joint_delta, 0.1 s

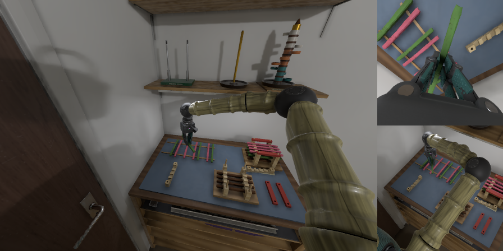R joints 113 26 59 89 -69 -71 35, 823 -78 166, 1 -1 -100, -31 95 -1, 13. Torso joints 671. Base. Camera 140 -10 693, 86 -9 -51, -11 -99 0

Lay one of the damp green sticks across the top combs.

R523555496564491494422498 B500500500
